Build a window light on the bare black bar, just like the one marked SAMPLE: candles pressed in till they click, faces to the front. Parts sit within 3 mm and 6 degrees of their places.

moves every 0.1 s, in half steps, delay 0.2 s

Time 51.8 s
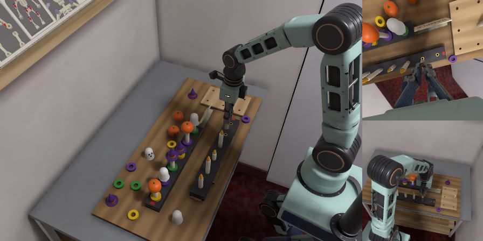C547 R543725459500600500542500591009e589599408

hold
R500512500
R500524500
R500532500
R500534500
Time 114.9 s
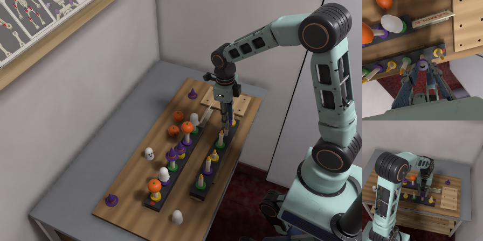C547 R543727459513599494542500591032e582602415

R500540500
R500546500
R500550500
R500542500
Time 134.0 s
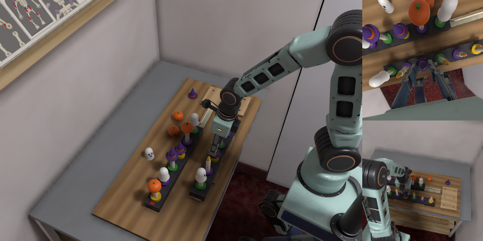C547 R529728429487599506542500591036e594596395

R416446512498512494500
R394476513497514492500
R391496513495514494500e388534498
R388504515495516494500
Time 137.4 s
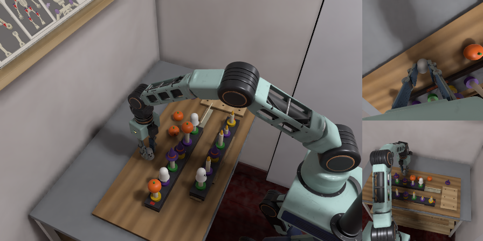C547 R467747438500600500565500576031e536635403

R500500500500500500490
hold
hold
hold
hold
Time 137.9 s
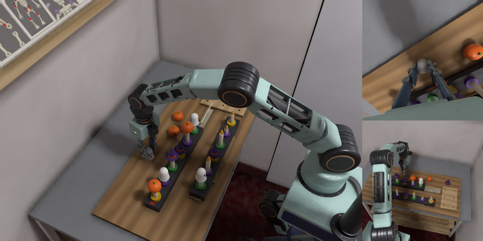C547 R467747438500600500565500576030e536635403

R500484500
R500466500
R500436500
R503414500
R508400501
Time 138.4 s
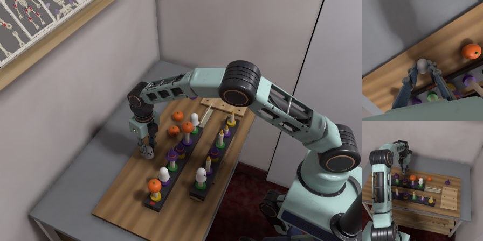C547 R467742438500600500565500576030e538632403

R515398503
R534404509499496498500e540454490
R555418516499492498500e550450492
R574438521502484499500
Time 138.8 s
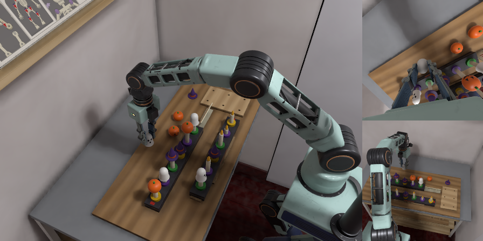C547 R469721438499600500565500576030e546622401

R589460527502478499500
R598478529499476498500
R602488531499476498500
R599492530500476497500
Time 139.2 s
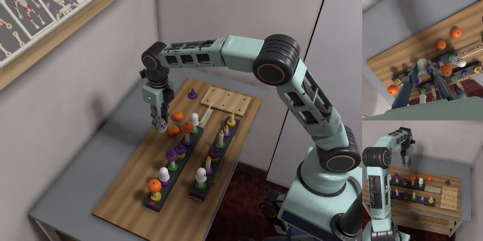C547 R486709443499600500554500584030e561610401

R600494529500474497500
R603494529500474497500
R600494529500476497500
R599494527500476497500
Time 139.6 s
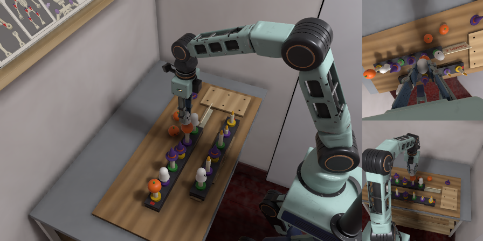C547 R508707450499600500537500593030e576602402

R600498529500476500500
R598510529500476500500
R589528527500478497500
R566556520500486497500
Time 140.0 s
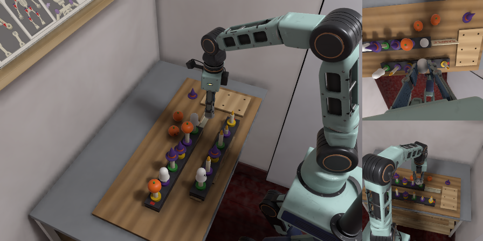C547 R527706455499600500521500598030e587598402

R538574514
R518566507
R506544501
R500522500
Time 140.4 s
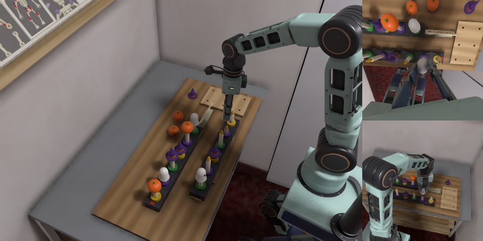C547 R542719459500600499511501599030e588599405

R500506500
hold
hold
hold
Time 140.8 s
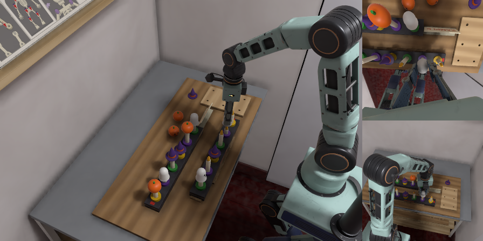C547 R543723459500600500511500599030e586599405

R499512498
R500524497
R502530499
R500526500
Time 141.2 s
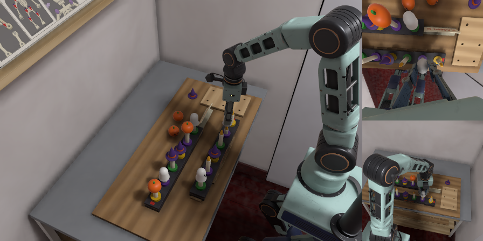C547 R543725459500600500511500599030e585600406

R500522500
R500520500500500500510
R500512500
R500504500
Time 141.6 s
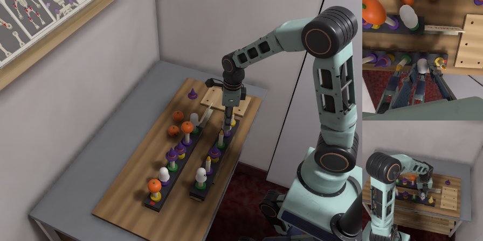C547 R543730459500600500511500599030e582601408

hold
hold
hold
R500486500
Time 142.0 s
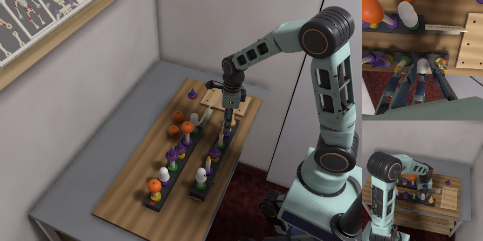C547 R543731459500600500511500599040e582601408

R498468501
R489442506
R479426511500500500517
R453434528500492500500
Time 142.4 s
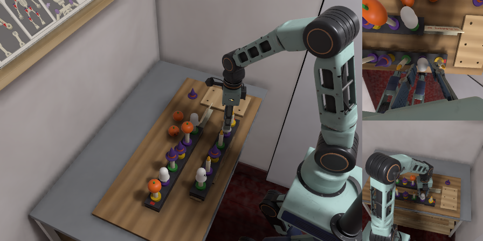C547 R542725460500600500511500599040e585599406

R432456540500486500500
R417482549499482498500
R413498551500480500500e424536536
R410506554500478500500
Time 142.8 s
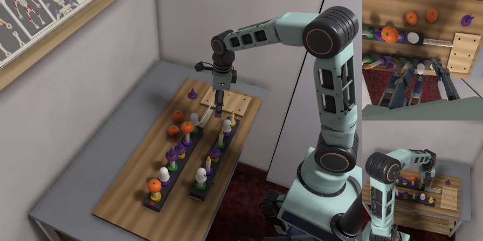C547 R531714466500600500504500600057e583600407

R412506550501478502500
R413510551501480502500
R413516551501480502500
R421536548501482502500
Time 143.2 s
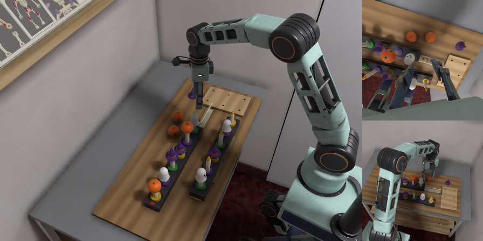C547 R512715477501600499488501599058e567609416

R433556541501486502500
R455576527
R477582515
R490568507502500503500
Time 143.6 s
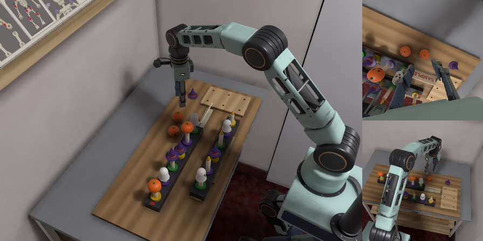C547 R496727487501600499476501597057e552626428

R497544502
R502520499
R502506499
hold
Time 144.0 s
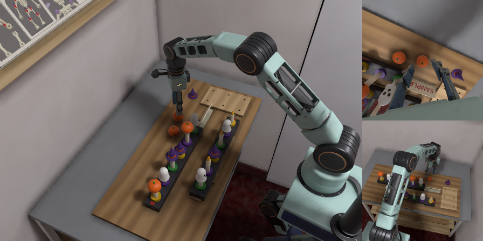C547 R494737488500600500476500597057e550630430

hold
hold
R500510500
R500524500
R500542500
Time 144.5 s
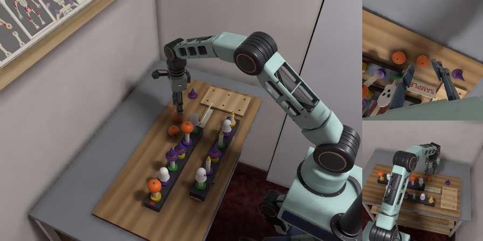C547 R494738488500600500476500597057e550630430

R502550499
R500544500
R500530500
R500512500
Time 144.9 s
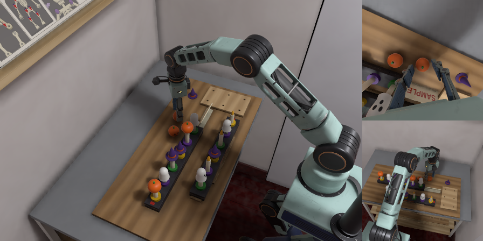C547 R495746488500600500476500597057e548633431

hold
hold
R500498500500498500480
hold
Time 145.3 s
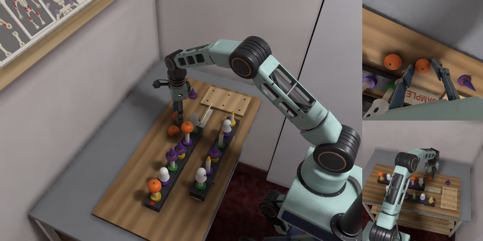C547 R494749488500600500476500597057e547635432

R498500501500500500500
hold
hold
hold
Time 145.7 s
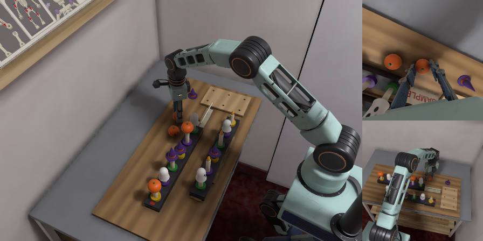C547 R494749488500600500476500597042e547635432

R502500499500500500493
R502500499500500500504
hold
hold
hold
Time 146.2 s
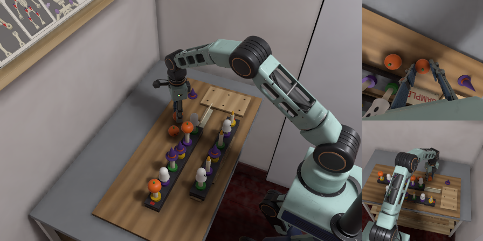C547 R494749488500600500476500597042e547635432

hold
R500486500e498496491
R503468500
R510440497
R525422493500504500500
R547420486500520500500
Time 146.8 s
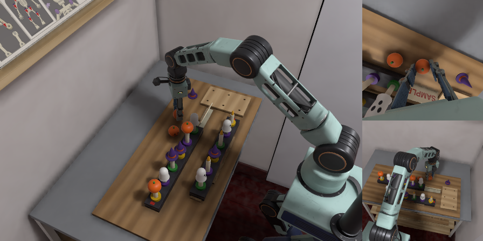C547 R495744488500600500476500597042e548634431

R568430483499538498500
R584444481499548498500
R590458479499550498500
R593462477499550498500
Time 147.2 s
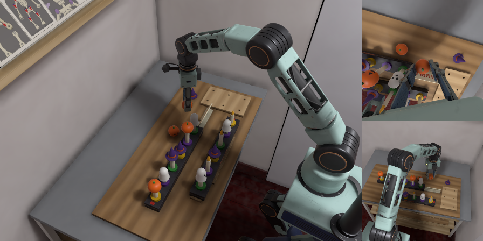C547 R509727484499600501499499600042e559617422

R593464477496550498500
R594464478496552498500
R594464478499552498500
R590466476499548498500
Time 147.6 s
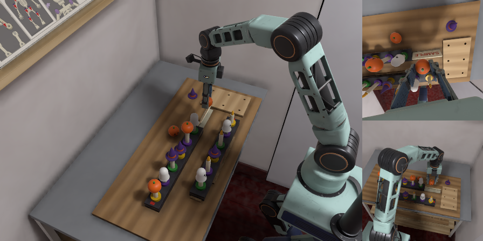C547 R529718479499600500537500593042e572606414

R587472479499546498500
R568494483499534498500
R547518489498520497500
R523534497
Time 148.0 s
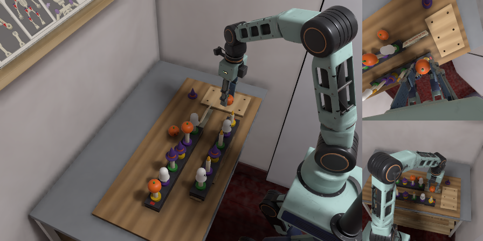C547 R547713474499600501564500577042e585600407

R507534500e479506506
R500520500502500499500
hold
hold
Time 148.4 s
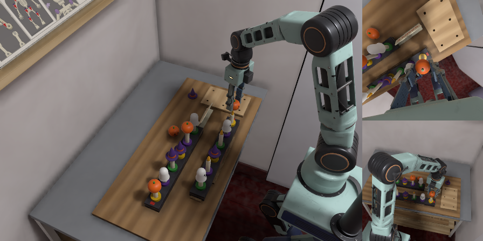C547 R550719474500600500567500574042e582601408

R500500500
hold
hold
R500512500
R500524500
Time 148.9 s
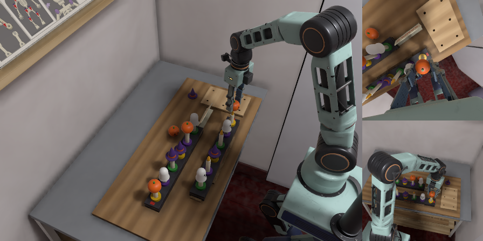C547 R550719474500600500567500574042e582601408

R498528501
R500526500
R501524502501502502500
R500520500501502502510
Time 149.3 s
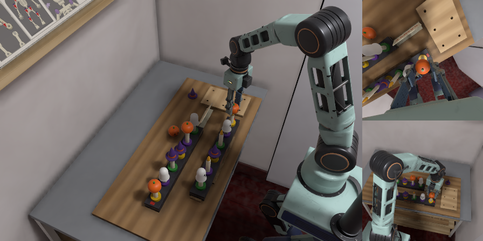C547 R550724474501600500567500574042e580602410

R500512500500500500500
hold
hold
hold
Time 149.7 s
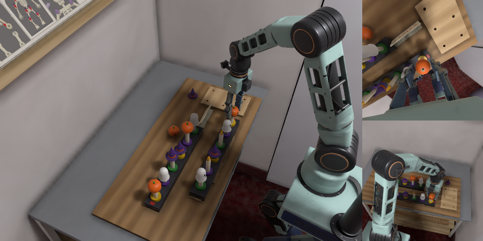C547 R550728474500600500568500574052e578603411

hold
R500486500
R498468501
R490452513500498500500
R478448527500496500490
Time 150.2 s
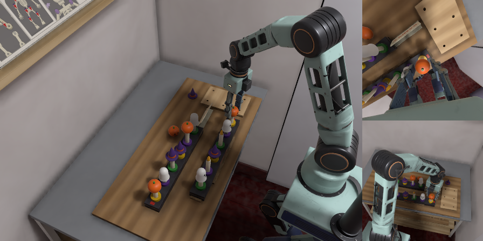C547 R550726474500600500567500574052e580602410

R460466553500492500500
R445492570500488500500
R438510580499486498500
R436512581500484500500
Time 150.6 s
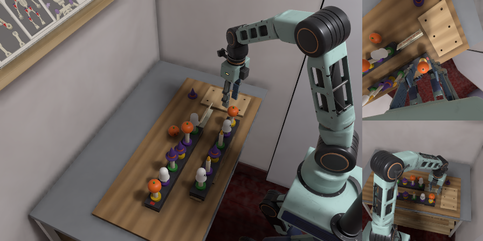C547 R544717482500600500564500577042e575605414

R436512581501484502500
R435512583501484502500
R436514584501486502500e453570564
R436514584501486502500
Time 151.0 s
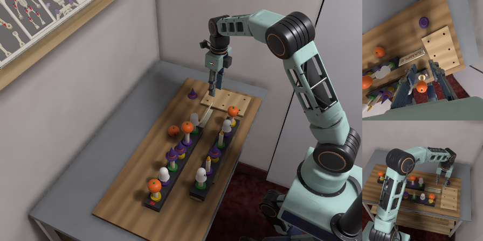C547 R530719500501600499555500583042e563617429

R438516583501484502500
R441522578502484503500
R455544560502490503500
R468562540503494500500
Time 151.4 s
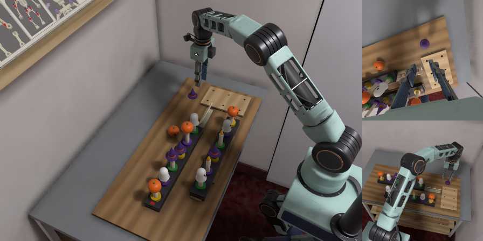C547 R517723518501600499545501589042e556636444

R483558521
R493540508
R500518503
hold
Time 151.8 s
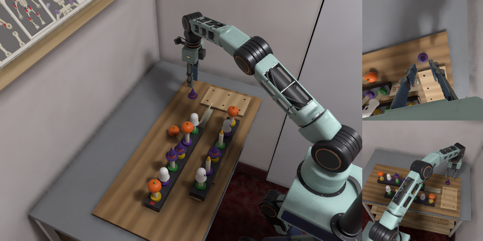C547 R511734525501600499542500591042e553647450

R500502500
hold
hold
hold
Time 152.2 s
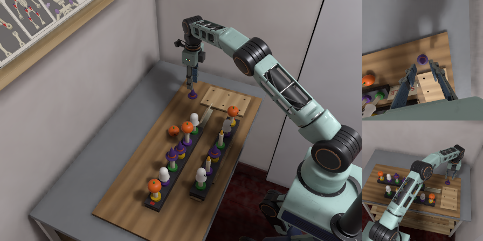C547 R511735525501600500542500591042e553647450

R502512499
R502528499
R500550500
R500562500
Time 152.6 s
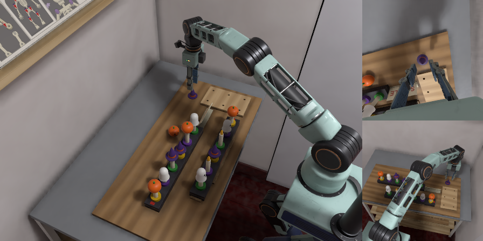C547 R511738525501600500542500591042e553648450

R500554500
R500534500
R500516500
hold
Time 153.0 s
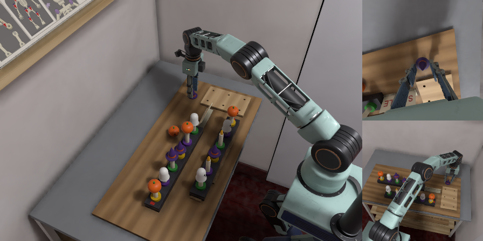C547 R511749525501600500542500591042e552652452

hold
R500500500501500502478
hold
hold
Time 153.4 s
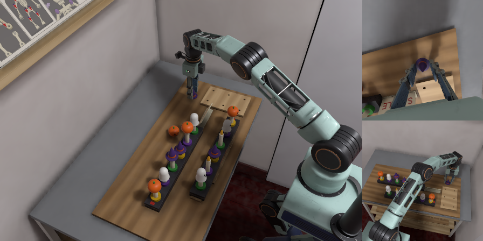C547 R511750525500600500542500591042e552652452

hold
hold
hold
R500500500499500498493
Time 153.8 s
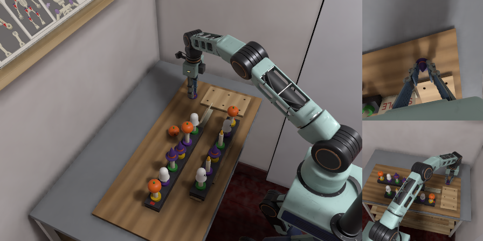C547 R511750525500600501542500591025e552652451

hold
hold
R501500502501500502504
hold
hold
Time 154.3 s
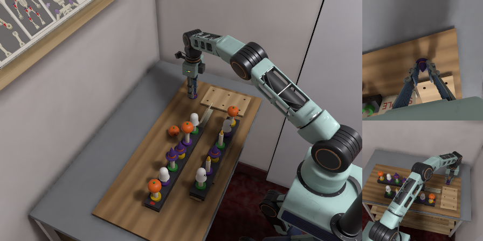C547 R511750525501600500542500591024e552652451

hold
R499484498
R501464494
R507438482
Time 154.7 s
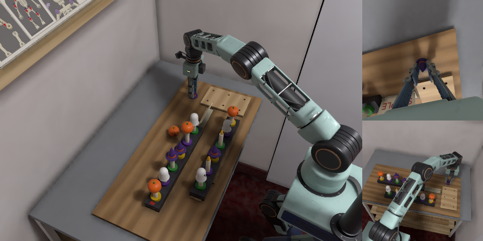C547 R511750525500600500542500591024e552651451

R512424466e504436462
R518430441
R524446419
R529456407
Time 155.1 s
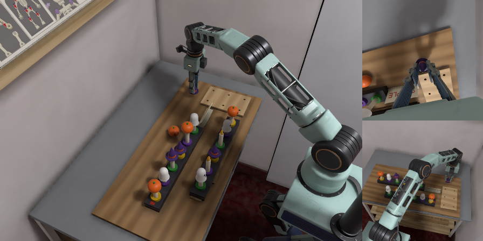C547 R513736520499600501542499591024e554637443

R531462406
R531466406496500498500
R530466404
R530464404
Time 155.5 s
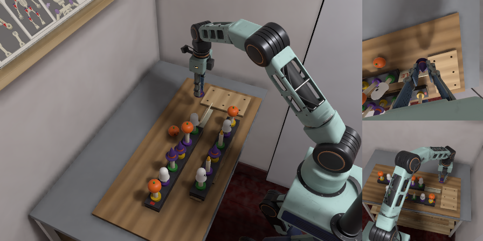C547 R519727500499600501541499591024e560619427

R530464404
R531466406
R531466406
R530464404
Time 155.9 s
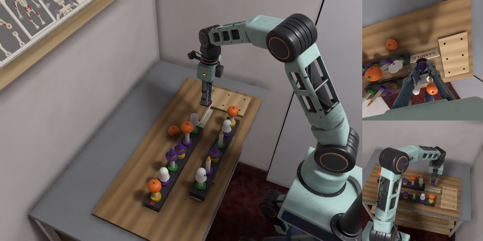C547 R525719479499600501542500591024e571606412

R530464404
R529466407
R527472411
R521492429
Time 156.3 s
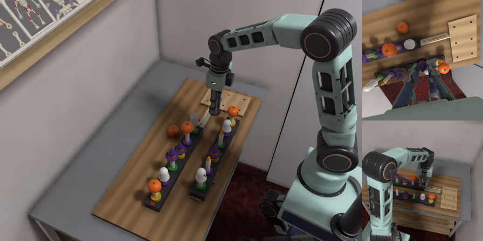C547 R531712460499600501541499591024e584599403

R513516452
R506532475
R502534493
R500522500
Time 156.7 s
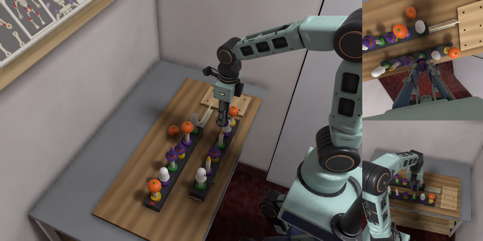C547 R536712444500600500541500591024e595596397

hold
hold
hold
hold
